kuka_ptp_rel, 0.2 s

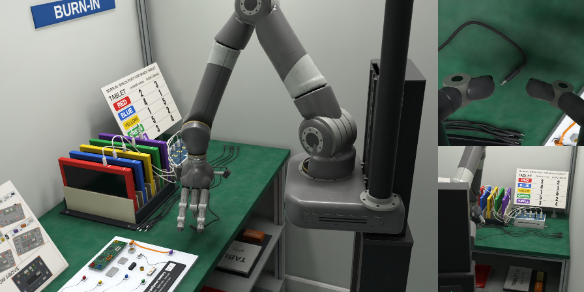R joints 38 31 28 132 -33 25 -87, 447 -64 61, 3 8 -100, -2 100 8, 32, tips 0 -29 158, 30 125 157, 0 26 160, -30 124 157. Torso joints 784. Base. Camera 108 1139 854, 19 -89 -41, -98 -18 -6

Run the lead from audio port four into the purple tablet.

PTP_REL {A1 -2.97, A2 -0.81, A3 -2.77, A4 0.13, A5 3.69, A6 -1.95, A7 9.42}
GRIP(14.1)
SET_thumb({thumb_x 0.0, thumb_y 8.4, thumb_z 0.5})
SET_middle({middle_x 0.0, middle_y -9.0, middle_z 0.3})
